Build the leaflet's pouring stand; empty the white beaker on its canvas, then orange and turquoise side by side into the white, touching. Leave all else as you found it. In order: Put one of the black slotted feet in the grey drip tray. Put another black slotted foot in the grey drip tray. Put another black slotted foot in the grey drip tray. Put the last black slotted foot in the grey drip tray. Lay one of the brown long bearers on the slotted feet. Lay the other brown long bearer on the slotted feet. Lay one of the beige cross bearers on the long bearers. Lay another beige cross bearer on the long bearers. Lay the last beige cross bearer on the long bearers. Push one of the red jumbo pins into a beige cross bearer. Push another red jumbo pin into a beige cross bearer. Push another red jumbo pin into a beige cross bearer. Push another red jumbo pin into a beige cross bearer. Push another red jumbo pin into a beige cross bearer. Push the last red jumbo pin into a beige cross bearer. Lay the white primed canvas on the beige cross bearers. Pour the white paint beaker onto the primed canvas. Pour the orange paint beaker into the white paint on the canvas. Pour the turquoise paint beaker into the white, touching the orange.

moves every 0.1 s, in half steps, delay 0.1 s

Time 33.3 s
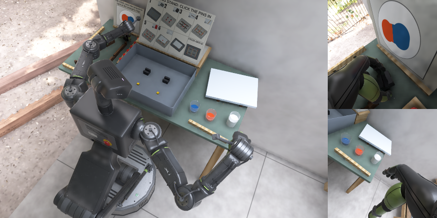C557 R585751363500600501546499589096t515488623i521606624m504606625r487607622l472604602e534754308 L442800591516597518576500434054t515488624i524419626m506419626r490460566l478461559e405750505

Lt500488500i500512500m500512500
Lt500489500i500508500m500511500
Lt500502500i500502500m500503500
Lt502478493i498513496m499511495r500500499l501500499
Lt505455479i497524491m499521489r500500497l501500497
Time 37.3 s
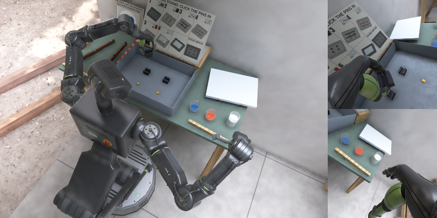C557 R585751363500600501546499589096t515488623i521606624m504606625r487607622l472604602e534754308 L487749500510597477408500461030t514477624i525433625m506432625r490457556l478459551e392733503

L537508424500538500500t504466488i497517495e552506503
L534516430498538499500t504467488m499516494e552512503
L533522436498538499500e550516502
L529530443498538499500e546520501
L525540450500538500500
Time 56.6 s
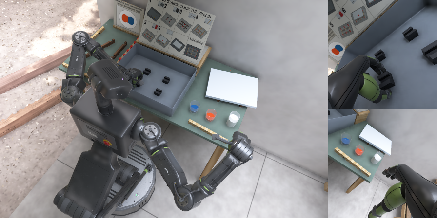C557 R585751362500600501546499589096t515488623i521606624m504606625r487607622l472604602e534754308 L469797488504599510459511409046t515484625i524424626m506423626r490459561l478460555e396734503

L497478501t500498500i499502500m500502500r500501504l501501504
L497458501497496501500t500493499i499504499m500503499r500501503l501501503
L499438502497490501500t502474494i499514497m499512496r500500499l501500500
L499428502500484500500t501490498i500506499m500505499r500499500l500500499
L498430503500482500500t502478493i499512497m500512497r500500498l500500498e506454482
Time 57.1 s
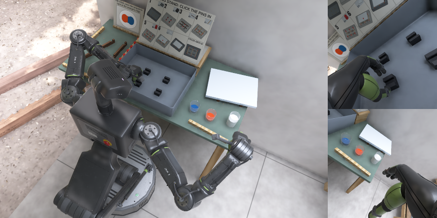C557 R585751362500600501546499589096t515488623i521606624m504606625r487607622l472604602e534754308 L469786488504599509464510407020t516467622i523433624m506432623r490460565l479460559e395727501

L486438515500480500500t499512503i500494501m500496502r500500502l500500501
L470448531497478501500i501493502m500495502
L450460550497474501500i501492502
L436468567498470499500
L425476577500468500500
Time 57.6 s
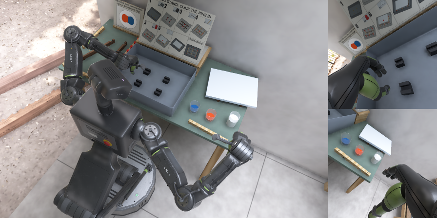C557 R585751362500600501546499589096t515488623i521606624m504606625r487607622l472604602e534754308 L461772495502600509484509402032t515476624i524429625m506429625r490459566l479461559e385722498

L421484579499468502500t500501500e430510489
L423490580500470500500e434512487
L423492580500470500500e435518488
L421496579498470499500e443522487
L421498579498472499500e448522486
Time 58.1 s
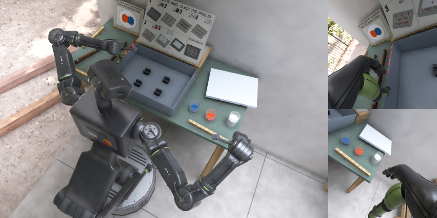C557 R585751362500600501546499589096t515488623i521606624m504606625r487607622l472604602e534754308 L440769516499600508513508401034t515477624i524429625m506429625r490459566l479460559e367727495

L421500579500472500500e457522486
L423500580500472500500e461520487
L424502578499472502500e468516488
L422504577499472502500
L421506579500472500500
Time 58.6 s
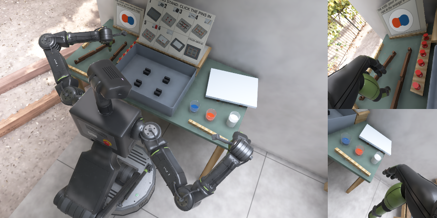C557 R585751362500600501546499589096t515488623i521606624m504606625r487607622l472604602e534754308 L417769538497600506540506409034t515477624i524429625m506429625r490459566l479460559e356732492

L421510579500470500500
L427514573500470500500
L437520565500472500500
L452524551500476500500e502506504
L469530533500482500500e506506506
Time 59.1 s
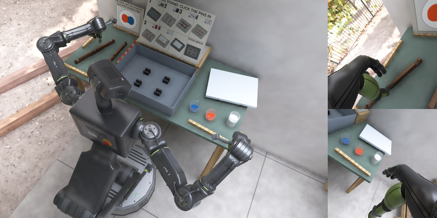C557 R585751363500600501546499589096t515488623i521606624m504606625r487607622l472604602e534754308 L399774556496600504563505422034t515477624i524429625m506429625r490459566l479460559e355736492

L487538518502486501500e506508506
L496552507500486500500
L501552503500488500500
L501542503
L502524501
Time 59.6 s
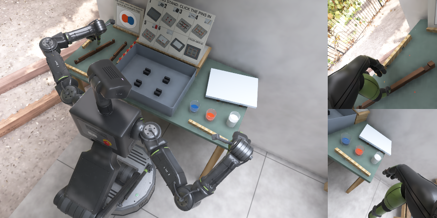C557 R585751363500600501546499589096t515488623i521606624m504606625r487607622l472604602e534754308 L397786558496600504571505429034t515477624i524429625m506429625r490459566l479460559e356739494

L500510500
hold
hold
L500512500
L500524500
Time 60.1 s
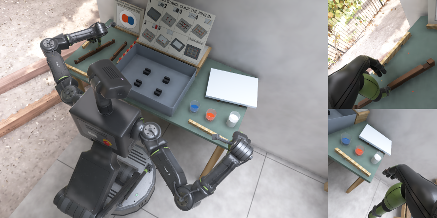C557 R585751363500600501546499589096t515488623i521606624m504606625r487607622l472604602e534754308 L397787558496600504571506429034t515477624i524429625m506429625r490459566l479460559e356740494

L499538497
L499544497
L500538500
L499528502
L499514502
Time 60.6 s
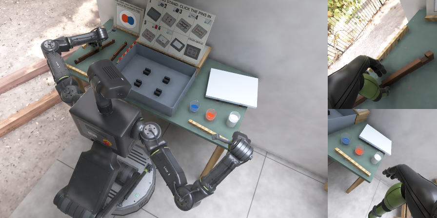C557 R585751363500600501546499589096t515488623i521606624m504606625r487607622l472604602e534754308 L397796557496600504571505429034t515477624i524429625m506429625r490459566l479460559e355744494

hold
hold
Lt500495500i500505500m500505500
hold
Li500505500m500505500
Lt500496500i500505500m500505500
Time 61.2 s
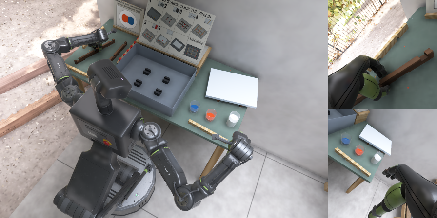C557 R585751363500600501546499589096t515488623i521606624m504606625r487607622l472604602e534754308 L397798557496600504571505429024t515473624i524434625m506434625r490459566l479460559e355744494

Lt500496500i500505500m500505500
Lt500496500i500505500m500505500
Lt500496500i500505500m500505500
Lt500496500i500505500m500505500
Lt500496500i500505500m500505500
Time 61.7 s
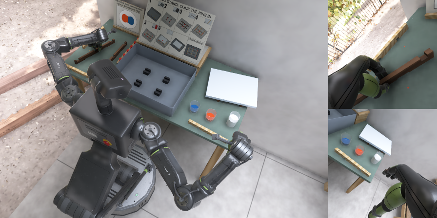C557 R585751363500600501546499589096t515488623i521606624m504606625r487607622l472604602e534754308 L397798557496600504571505429012t515468624i524441625m506441625r490459566l479460559e355744494

Lt499500500i500505500m500505500
Lt501489497i499505498m500505498r500500499
Lt504465483i496516492m499515491r500500497l500500498
Lt508448465i494525486m498524484
Lt510445458i494529483m497527481r500500497l501500497
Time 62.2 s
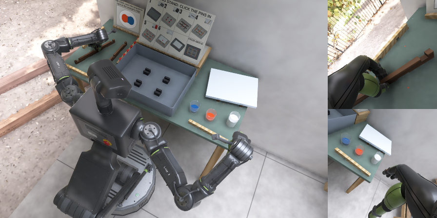C557 R585751363500600501546499589096t515488623i521606624m504606625r487607622l472604602e534754308 L397798557496600504571505429006t515465624i523444625m507444625r490459565l478460558e355744494

L500492500i494530482m497528480r500500497
L500478500r500500497l501499498e499486497
L499456502500502500500t510447459r500500497l500500498e495478493
L499434502500508500500r500500497l500500498
L500422500500512500500
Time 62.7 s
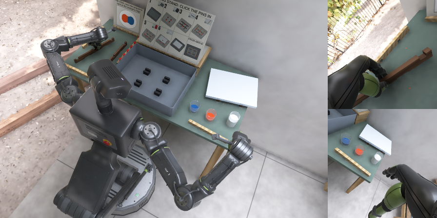C557 R585751363500600501546499589096t515488623i521606624m504606625r487607622l472604602e534754308 L397791557496600504570505428005t515464623i523444625m506444625r490460560l479460555e355740493

L500416500500516500500r500499497l500499498
L509422496500518500500
L526432487498522499500
L550446474499524502500r499499499l500499499e512474500
L572456464500526500500e520472505
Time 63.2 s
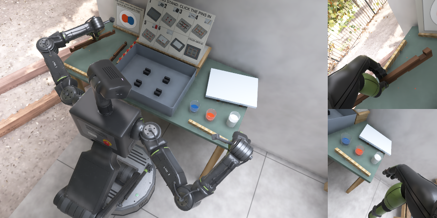C557 R585751363500600501546499589096t515488623i521606624m504606625r487607622l472604602e534754308 L401771555497600504556505418005t515464623i523444625m506444625r490459557l478459552e354735491

L588468457500528500500e527474509
L596478452498528499500r500499499l500500499e534478513
L597486450498528499500e540478514
L594492451500526500500e545480515
L596494452500524500500e551480516
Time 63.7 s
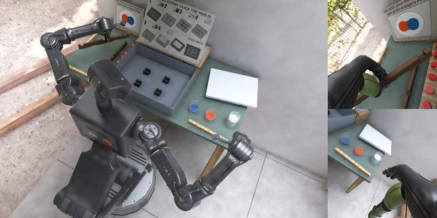C557 R585751362500600501546499589096t515488623i521606624m504606625r487607622l472604602e534754308 L425764543498600505534505406005t515464623i523444625m506444625r490457556l478458551e364728495

L596498452498524499500e554482515
L597500450498524499500e559482514
L594500451498524499500e560484512
L594500451500524500500e566484511
L594500451500524500500e569484508
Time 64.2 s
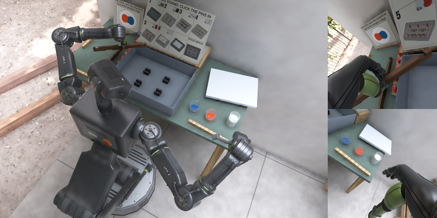C557 R585751362500600501546499589096t515488623i521606624m504606625r487607622l472604602e534754308 L454764528499600505510505401005t515464623i523444625m506444625r490457556l478458551e381723498

L595502449498524499500e571486505
L594502451498524499500
L594504451498526499500
L594506451500526500500
L593510452500526500500e577496492
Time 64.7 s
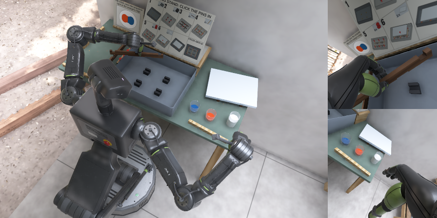C557 R585751362500600501546499589096t515488623i521606624m504606625r487607622l472604602e534754308 L477765515500600504489504401005t515464623i523444625m506444625r490457556l478458551e401721499

L593514452499526497500e576498489
L585522455498526499500t509447460m498529480
L574530460500526500500
L553538473501522498500
L527544486499518497500
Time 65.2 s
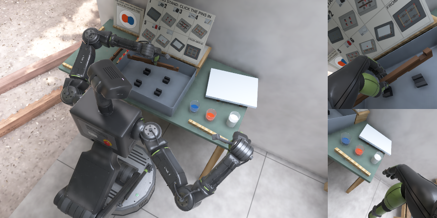C557 R585751363500600501546499589096t515488623i521606624m504606625r487607622l472604602e534754308 L500771503501600504466504406005t515464623i523444625m506444625r490457556l478458551e417724497

L506554497498514499500
L499562502500512500500e497530512
L499560502500510500500e497526510
L499546502500506500500e499520506
L499528502
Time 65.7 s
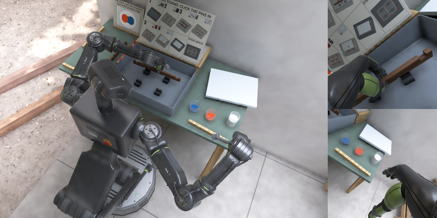C557 R585751363500600501546499589096t515488623i521606624m504606625r487607622l472604602e534754308 L502786502502600504455504411005t515464623i523444625m506444625r490457556l478458551e417732500

hold
hold
hold
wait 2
L496498502
hold
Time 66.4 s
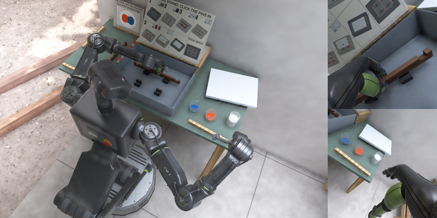C557 R585751363500600501546499589096t515488623i521606624m504606625r487607622l472604602e534754308 L502788502502600504455504411005t515464623i523444625m506444625r490457556l478458551e417732500

L497498501
hold
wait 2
L499500502501502498500
L499502502
L496502502501502498500
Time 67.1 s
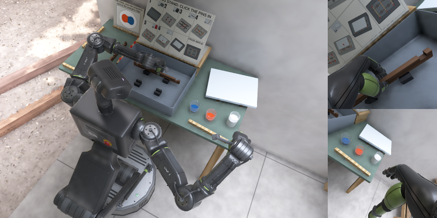C557 R585751363500600501546499589096t515488623i521606624m504606625r487607622l472604602e534754308 L502788502503600504454505411005t515464623i523444625m506444625r490457556l478458551e417732500

L497502501502502497500
L497504501502502497500
L499506502503502499500
L499508502
L499510502
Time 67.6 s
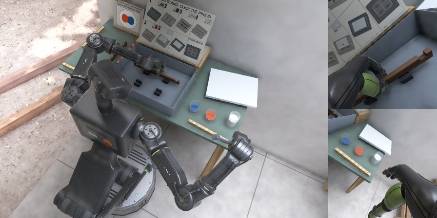C557 R585751363500600501546499589096t515488623i521606624m504606625r487607622l472604602e534754308 L502789502504600506453507412005t515464623i523444625m506444625r490457556l478458551e416733501

L499510502
L497512501
L497516501
L499520502
L499500502t509448461m498529479
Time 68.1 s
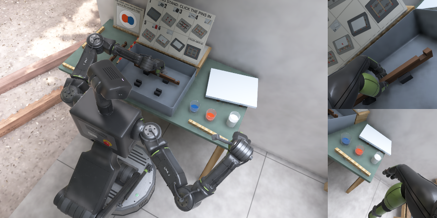C557 R585751362500600501546499589096t515488623i521606624m504606625r487607622l472604602e534754308 L502790502505600507453508412005t515464623i523444625m506444625r490457556l478458551e416734501

hold
hold
hold
hold
hold
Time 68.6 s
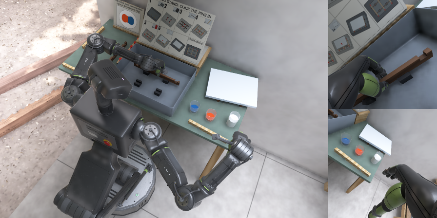C557 R585751363500600501546499589096t515488623i521606624m504606625r487607622l472604602e534754308 L502790502504600506453507412005t515464623i523444625m506444625r490457556l478458551e416734501

L500500500
L503502499
L502502504
L498500508
L493500505
L491500499
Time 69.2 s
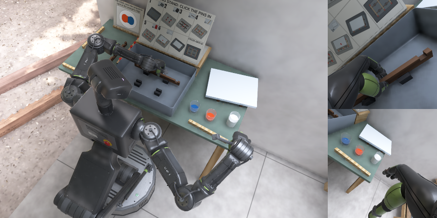C557 R585751363500600501546499589096t515488623i521606624m504606625r487607622l472604602e534754308 L502791503504600506453507412005t515464623i523444625m506444625r490457556l478458551e416734501

L495500497
L499500495
L500502496
L501502498
hold
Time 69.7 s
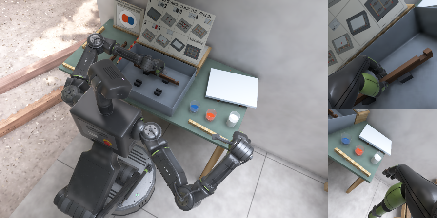C557 R585751363500600501546499589096t515488623i521606624m504606625r487607622l472604602e534754308 L502791502504600507453508412005t515464623i523444625m506444625r490457556l478458551e416735501

hold
hold
L500504500
L500508500
L499512497
L498510499
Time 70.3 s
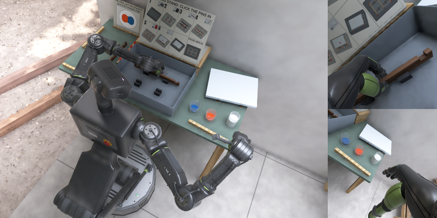C557 R585751363500600501546499589096t515488623i521606624m504606625r487607622l472604602e534754308 L502793502504600506453508412005t515464623i523444625m506444625r490457556l478458551e416735501

L498506499
hold
hold
Lt506457475i495524488m498524485
Lt501484494i499509497m499509496
Lt500501500i500499500m500499500
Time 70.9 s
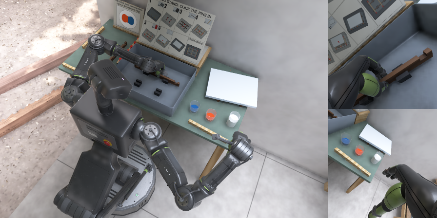C557 R585751363500600501546499589096t515488623i521606624m504606625r487607622l472604602e534754308 L502794502504600506453508412006t515465624i524444625m506444625r490457556l478458551e416736501

Lt500503500i499497500m500497500
Lt500504499i500495499m500495499
Lt500508500i500490500m500491500r500500503l501501504
Lt500506501i500491500m500492500r500501504l500501503
Li500496500m500496500r500502507l501502506
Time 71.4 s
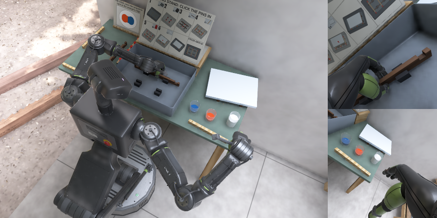C557 R585751363500600501546499589096t515488623i521606624m504606625r487607622l472604602e534754308 L502794502504600506453507412024t515473624i524433625m506434625r490458559l478459553e416736501

L499496502r500501504l500501503
L499484502t500499500r500499503l500500503
L499468502498502499500t500501500m500499500r500500502l500500502
L498446503498510499500t500501500r500500502l501501502
L498430503500518500500t500501500l501500501e480466495
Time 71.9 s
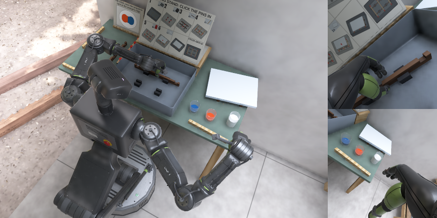C557 R585751363500600501546499589096t515488623i521606624m504606625r487607622l472604602e534754308 L502787502504600505450507414026t515474624i524433625m506433625r490459564l478461558e415733501

L496426502500522500500r500501501l501500501e475464495
L494432503500524500500r500501501e471472497
L478442510500526500500
L461450519500530500500r500500501
L441460526499534502500
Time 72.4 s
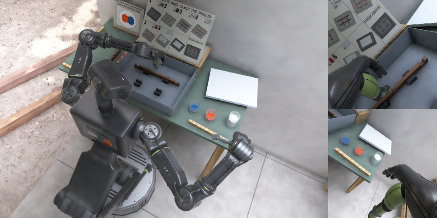C557 R585751362500600501546499589096t515488623i521606624m504606625r487607622l472604602e534754308 L498770504506600505431507428026t515474624i524433625m506432625r490460566l479461559e404727501

L426468531499536502500
L417478535500536500500
L411486538500538500500
L407492540499538502500e404530490
L404494541499538502500e408528483
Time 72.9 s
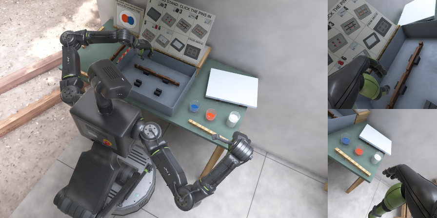C557 R585751363500600501546499589096t515488623i521606624m504606625r487607622l472604602e534754308 L476765512507600503411507455026t515474624i524433625m506432625r490460566l479461559e377734501

L401496542499538502500
L399498543499538502500
L398502544499538502500
L400504544499538502500
L402508540500538500500
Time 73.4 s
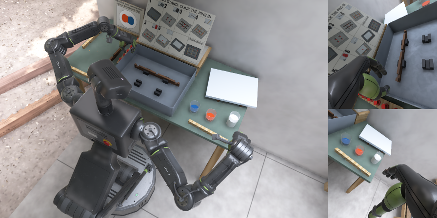C557 R585751362500600501546499589096t515488623i521606624m504606625r487607622l472604602e534754308 L449764523507600500401507488026t515474624i524433625m506432625r490460566l479461559e358743496

L405510539502538501500
L410514540501538503500e478508487
L418520538499538502500
L429528530499536502500
L444536525502532501500
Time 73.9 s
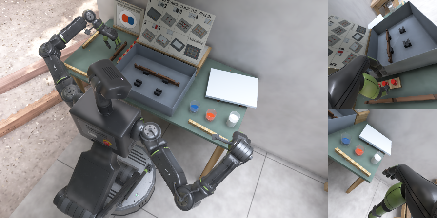C557 R585751362500600501546499589096t515488623i521606624m504606625r487607622l472604602e534754308 L426769532506600498403507522026t515474624i524433625m506432625r490460566l479461559e353748493

L465542516502526501500
L483548509499522502500
L495558504499522502500
L501562503502520501500
L502554501502514501500
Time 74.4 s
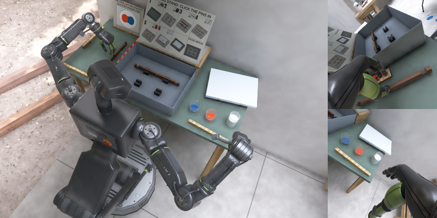C557 R585751363500600501546499589096t515488623i521606624m504606625r487607622l472604602e534754308 L421783534505600497410506543026t515474624i524433625m506432625r490460566l479461559e354753494

L500536500
L499518502
L499506502500500500500
hold
hold
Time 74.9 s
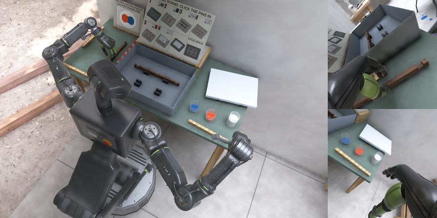C557 R585751363500600501546499589096t515488623i521606624m504606625r487607622l472604602e534754308 L421788534505600497411506545026t515474624i524433625m506432625r490460566l479461559e354754494

hold
hold
hold
L502500501
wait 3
L500510500
L502524501
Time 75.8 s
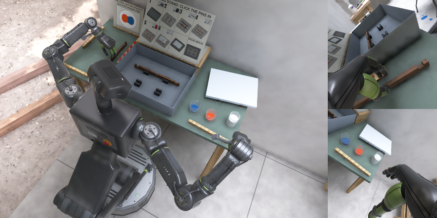C557 R585751363500600501546499589096t515488623i521606624m504606625r487607622l472604602e534754308 L421789534505600497411506545026t515474624i524433625m506432625r490460566l479461559e354755494

L502534501e495504497
L503538502500498500500
L502534501
L499526502
L499512502
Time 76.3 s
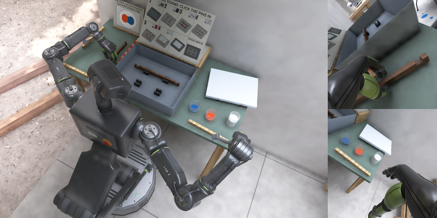C557 R585751363500600501546499589096t515488623i521606624m504606625r487607622l472604602e534754308 L422797534505600497411506544026t515474624i524433625m506432625r490460566l479461559e353757494

hold
hold
Lt500495500i500504500m500505500
hold
Lt500495500i500504500m500505500
Lt500496500i500504500m500505500
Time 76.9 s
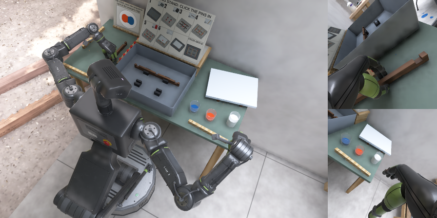C557 R585751363500600501546499589096t515488623i521606624m504606625r487607622l472604602e534754308 L422798534505600497411506544017t515469624i524437625m506437625r490460566l479461559e353757493

Lt500496500i500504500m500505500
Lt500496500i500504500m500505500
Lt500495500i500504500m500505500
Lt500501500i500504500m501500500
Lt501489496i499505498m500505497
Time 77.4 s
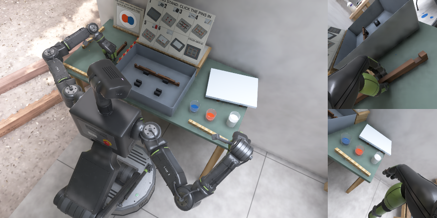C557 R585751362500600501546499589096t515488623i521606624m504606625r487607622l472604602e534754308 L422798534505600497411506544010t515467625i524442626m506442626r490460566l479461559e353757493

L499502502t504465483i497515493m499517491r500500498l500500498
Lt508448465i495525487m498526484r500500497
Lt510446458i494528484m497528481r500500497l501500497
L501498503i494529483m496529480r500500497
L501484503r500500497l501499498
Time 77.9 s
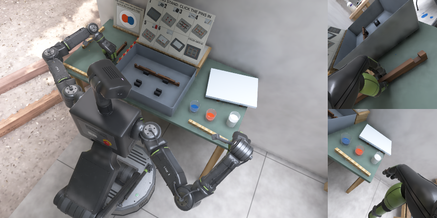C557 R585751363500600501546499589096t515488623i521606624m504606625r487607622l472604602e534754308 L422798534505600497411506544005t515463623i523443625m506443625r490460563l479461556e353757493

L502466501t510448459r500500497l500500498
L500444500500492500500r500500497l500500498
L499424502500484500500
L499412502500476500500r500499497l500499498
L504408498500470500500
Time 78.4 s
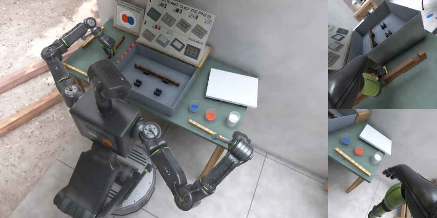C557 R585751363500600501546499589096t515488623i521606624m504606625r487607622l472604602e534754308 L422780534505600498405505532005t515463623i523443625m506443625r490459558l479460553e352753493

L516416489500466500500e489470491
L530430476500464500500r499499499l500499499e486468487
L548450461500464500500e488476488
L562464450498464499500e494488494
L574478441498462499500t510448460r500499499l500499499e505490503
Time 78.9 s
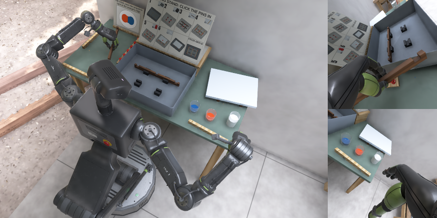C557 R585751362500600501546499589096t515488623i521606624m504606625r487607622l472604602e534754308 L432766526505600500400505503005t515463623i523443625m506443625r490458557l478459552e350746491

L581490436498462499500e512486507
L583498433500464500500e523476511
L584498431500464500500
L587498430498464499500
L586498432498464499500
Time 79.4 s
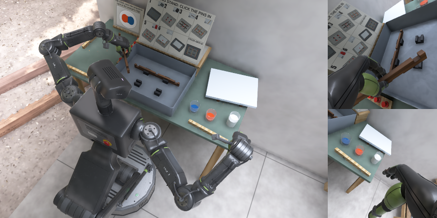C557 R585751362500600501546499589096t515488623i521606624m504606625r487607622l472604602e534754308 L454764507505600501405505470005t515463623i523443625m506443625r490458556l478458551e358740495

L584500431498462499500
L584502431498462499500e594446522
L583504433498462499500e607442516
L582508435498462499500e619444507
L579514437499462497500
